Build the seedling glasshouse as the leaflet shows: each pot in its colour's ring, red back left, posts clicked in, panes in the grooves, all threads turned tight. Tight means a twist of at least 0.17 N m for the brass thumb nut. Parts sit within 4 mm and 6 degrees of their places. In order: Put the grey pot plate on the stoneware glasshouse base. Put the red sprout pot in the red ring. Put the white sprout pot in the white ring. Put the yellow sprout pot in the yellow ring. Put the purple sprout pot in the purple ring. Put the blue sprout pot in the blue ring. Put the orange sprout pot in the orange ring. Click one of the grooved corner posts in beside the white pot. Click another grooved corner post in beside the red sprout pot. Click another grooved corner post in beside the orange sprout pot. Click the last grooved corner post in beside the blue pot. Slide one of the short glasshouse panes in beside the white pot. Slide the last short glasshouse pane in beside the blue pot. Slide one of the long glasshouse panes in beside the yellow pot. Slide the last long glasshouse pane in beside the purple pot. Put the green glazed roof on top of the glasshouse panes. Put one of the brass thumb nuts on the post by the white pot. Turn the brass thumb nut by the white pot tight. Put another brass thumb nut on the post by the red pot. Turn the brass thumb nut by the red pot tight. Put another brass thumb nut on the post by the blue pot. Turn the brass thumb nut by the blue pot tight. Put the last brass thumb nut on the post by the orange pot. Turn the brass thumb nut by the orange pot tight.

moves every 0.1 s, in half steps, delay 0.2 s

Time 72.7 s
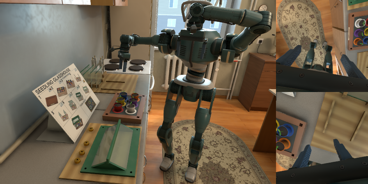C525 R468605575488599495460500592063e495568649 L566557481500600501413499549110e640514475

R422472604501522506500e539478537
R422470604501522506500e534480530
R424470604499522506500
R424472604499522506500
R422474606501522508500
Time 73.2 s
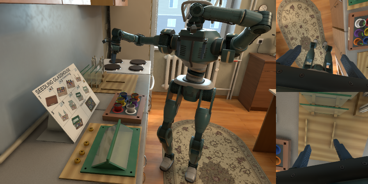C525 R448598603484599497480500598063e505565658 L566557481500600501413499549110e640513475

R424478604501520508500e500498500
R422484606501522508500e493500495
R424496604499522506500e484494491
R431522590501518506500e488496492
R444544573501516506481e491500494
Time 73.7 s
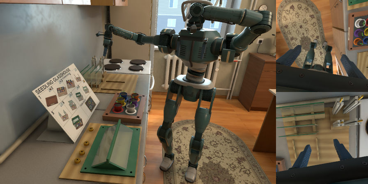C525 R428593631478598501500499600063e505564658 L566558481500600501413499549110e640514475

R465548543e495504497
R485540517500504502500
R494524503
hold
hold
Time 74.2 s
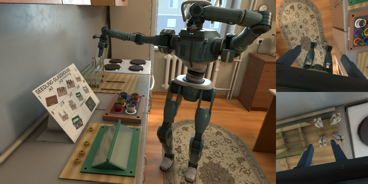C525 R419602645476597503509499600044e504565658 L566558481500600501413499549110e640514475

hold
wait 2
R500516498
R500536498502500502500
R498556498
R498564498500498502500e504516501
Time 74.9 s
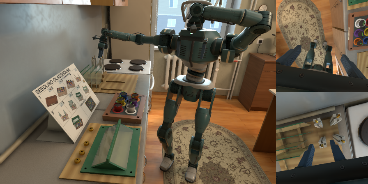C525 R419605644475597503509499600044e504565658 L566557481500600501413499549110e640514475

R498556500e502516500
R500538500e504510501
R500518500e500504500
hold
hold
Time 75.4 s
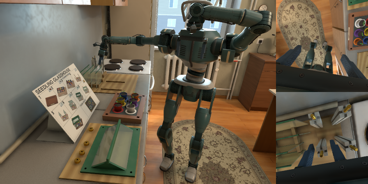C525 R418618644474597504508498600044e505568658 L566558481500600501413499549110e640514475

R500498500500500500460
R502498500500500500460
R502500500500500500460
R500500500500500500467
hold
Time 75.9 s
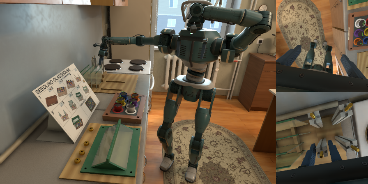C525 R418618644474597504508498600024e506568658 L566557481500600501413499549110e640513475

hold
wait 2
R500484500
R500468500
R500448498
R503434495e493490497
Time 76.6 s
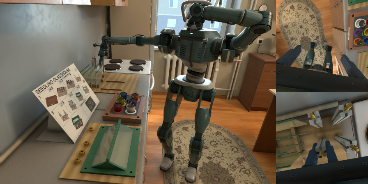C525 R418616644474597504508498600021e505567658 L566557481500600501413499549110e640513475

R509410484e487486494
R516394466e489482494
R529400440e484484491
R539418415502502500500e486486490
R548446396e489476494
